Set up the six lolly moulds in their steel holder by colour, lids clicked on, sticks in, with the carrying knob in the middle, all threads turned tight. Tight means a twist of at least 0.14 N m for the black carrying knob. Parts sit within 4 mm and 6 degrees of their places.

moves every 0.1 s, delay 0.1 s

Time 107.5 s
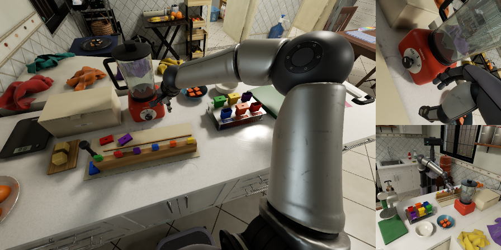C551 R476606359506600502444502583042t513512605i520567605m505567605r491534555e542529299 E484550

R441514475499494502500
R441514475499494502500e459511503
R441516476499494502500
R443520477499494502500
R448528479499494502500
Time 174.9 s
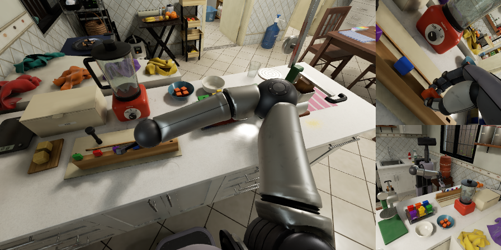C551 R469618326500600500477500597010t513527605i520550606m506549606r492534555e548556312 E484550

Rt501516495i499495498m500492497r500500498
Rt502521493i498493497m500489496
Ri498492497m499490495r500500497
R499487499m499489495
R499465499r500500498
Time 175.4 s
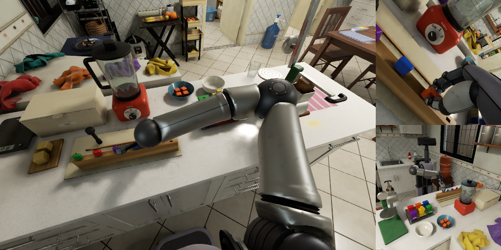C551 R469618326500600500477500597007t513529604i519549605m506548606r492534553e548556312 E484550

R499445499r500500498e507476491
R500435499e507475489
R502434501r500500498e508476488
R506434504e509477487
R512436508r500500498e513480487
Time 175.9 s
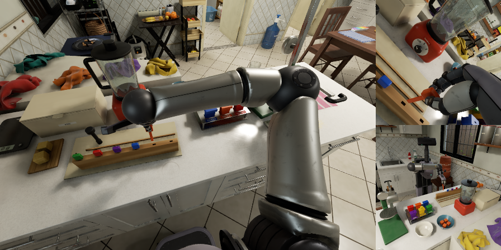C551 R469593326500600500477500597007t513529605i519549605m507548606r492534550e551546308 E484550

R519440512e518485487
R529449518499499500500e524492488
R539459524r500501499e531499489
R547473530e535507490
R551488533500499499500e538514490
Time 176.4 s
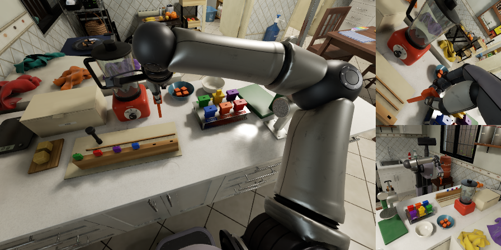C551 R484569336500600499476501597007t513529605i519549605m507548606r492534548e563542302 E484550

R553500534e538520490
R553507534501499499500t501518493r500501499
R553511534501499500500
R553513534
R552513534500499500500
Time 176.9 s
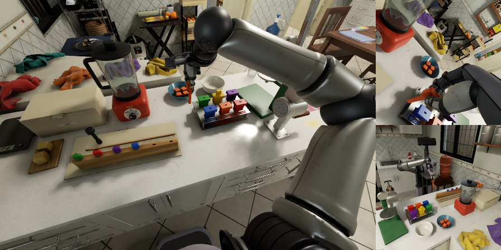C551 R506571350500600500475500597007t513529604i519549605m507548606r492535547e576549298 E484550

R553513534500499500500
R553513534500498500500e518519491
R553513534e515518492
R553513534e511515494
R553512534501499499500e507511497
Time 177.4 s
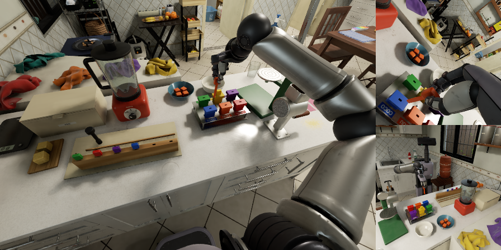C551 R533577367499600499473501596007t513529604i519549605m507548606r492536547e587558292 E484550

R542510527
R524505515
hold
hold
R499499499
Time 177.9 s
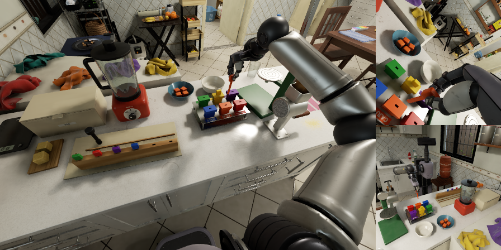C551 R544580374500600500472500596007t513529604i519549605m507548606r492536547e588560292 E484550

hold
R500506499500499500500
R500516499500498500500
R500526499500497500500
R500531499500497500500
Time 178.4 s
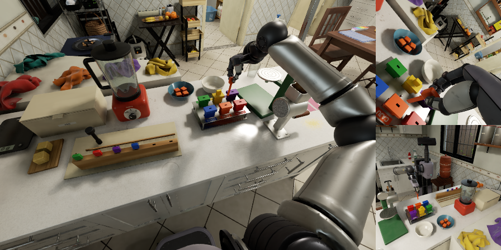C551 R544585374500600500470500595007t513529604i519549605m507548606r492536547e589562291 E484550

R500529499
R500523499500498500500t500518493i499492497m498488494r500501500
R499516498500499500500
R499511499
R499507499
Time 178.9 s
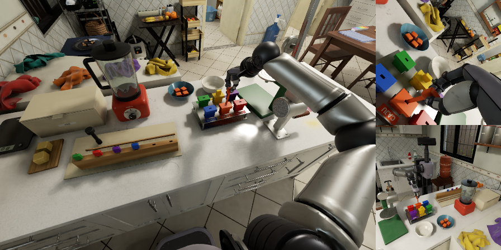C551 R544595374500600500468500595007t513529604i520549605m507548606r492536547e591565290 E484550

hold
R499501499
hold
hold
R498510498501500499500
R497521497502500498500
